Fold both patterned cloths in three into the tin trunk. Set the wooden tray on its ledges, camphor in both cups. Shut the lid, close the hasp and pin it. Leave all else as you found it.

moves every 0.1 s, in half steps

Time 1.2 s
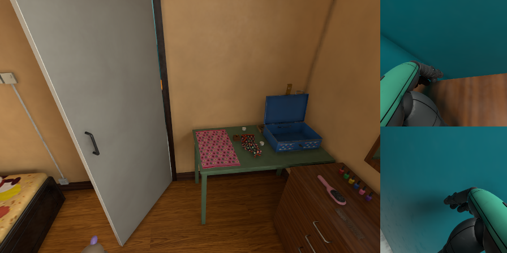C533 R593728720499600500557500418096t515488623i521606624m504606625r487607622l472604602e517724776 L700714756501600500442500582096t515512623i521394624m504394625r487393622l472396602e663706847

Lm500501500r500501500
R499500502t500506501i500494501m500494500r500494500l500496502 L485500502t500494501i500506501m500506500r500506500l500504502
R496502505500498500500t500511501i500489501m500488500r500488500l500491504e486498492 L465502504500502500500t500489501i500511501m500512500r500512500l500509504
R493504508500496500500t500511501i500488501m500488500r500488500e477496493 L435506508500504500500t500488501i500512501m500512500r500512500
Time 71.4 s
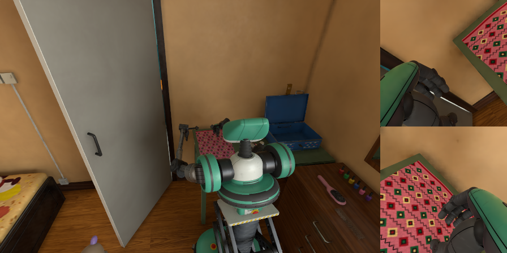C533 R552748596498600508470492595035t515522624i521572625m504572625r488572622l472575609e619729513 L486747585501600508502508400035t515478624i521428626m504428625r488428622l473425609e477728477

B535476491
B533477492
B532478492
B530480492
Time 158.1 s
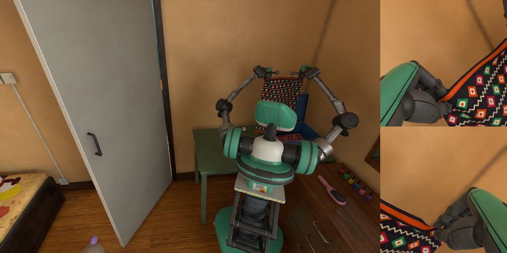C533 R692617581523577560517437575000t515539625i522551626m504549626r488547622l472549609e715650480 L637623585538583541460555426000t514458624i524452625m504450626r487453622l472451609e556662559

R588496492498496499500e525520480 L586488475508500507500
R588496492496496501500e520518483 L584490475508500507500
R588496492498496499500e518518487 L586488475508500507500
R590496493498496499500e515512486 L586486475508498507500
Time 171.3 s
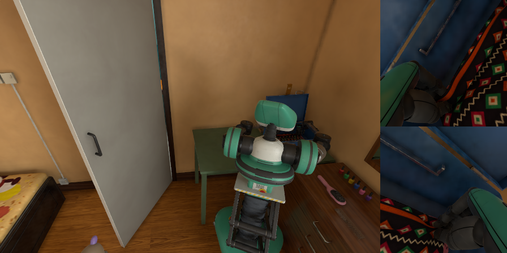C533 R741764610511599506519492598000t515539625i522551626m504549626r488547622l472549609e712703503 L685764606493599511464508407000t514458624i524451625m504450626r487453622l472451609e599704551

hold
R500500500
hold
L500502500
hold
Rt502523490i498488495m501494496r500503500l499502500 Lt503481492i495510496m500507497r500498500l499498500
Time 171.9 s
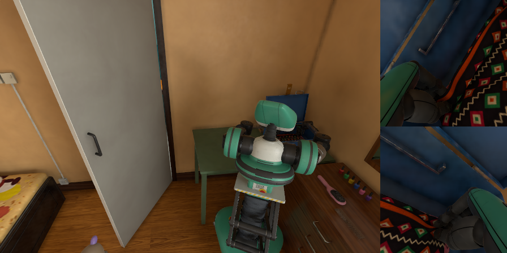C533 R741764610512599506519492598000t515539625i522551626m504549626r488547622l472549609e712704503 L685764606493599512464508407000t514458624i524451625m504450626r487453622l472451609e599704551

R499498504t501507496i499504500m500506498r500508500l498509501 L497502503t502498498i497498500m499494499r500492500l498490501
R500498508t500489499i500515500m500515500r499518501l499520501 L498500506t502517500i500482501m500477501r499473502l498478501
R499496510t500482500i500518500m500518500r500519500l501521500 L497498510t503524500i500475500m501477499r499471501l500477500
R498492508t500480501i500516499m500515500r501512499 L500492508t502525500i499476498m501483499r501482499
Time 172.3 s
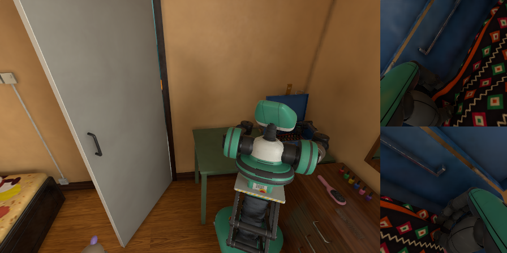C533 R741764612512599506518492598017t515531624i521564626m504563626r487563622l471567610e710704505 L684764607493599511465508407021t515470624i522436626m504431626r487429623l471431610e599704550

R498484508t500490500i500508499m500509499r500509499l501507499 L498484508t501519500i499488499r501495498l501491499
R499472504 L499472502t501512500l501496499
R501458498m500502500 L498458499t500502500
R503440488r500501500e530466477 L500440492t499495500
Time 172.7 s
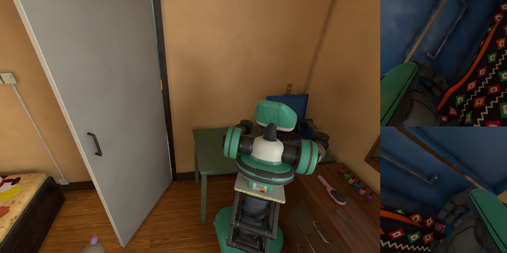C533 R741759612512599506519492598036t515522624i521572625m504572625r487572621l472574610e711701505 L684759608493599511465508407049t516488624i521424625m504424625r488425622l472423609e598702551

R502422480i500499500e539456468 L504420480t499494500e488458513
R503408470 L502408471t500496500e486452513
R502402465 L501400467500500500500e489450509
R494412455499502502500 L488412471
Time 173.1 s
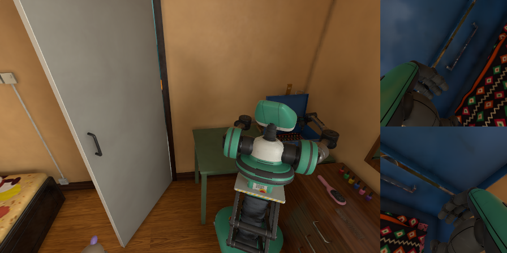C533 R741741607512599507518491598035t515521624i521571625m504572625r487572621l472574610e719692497 L685741603493599512465509407043t515483624i521424625m504424625r488424622l472422609e596693554

R484436441499504502500 L462432487501502498500
R469464426499508504500 L435456502501506496500
R456484414500512506500 L413474514503506497500
R450496406500514506500 L401486519503506497500e388494534
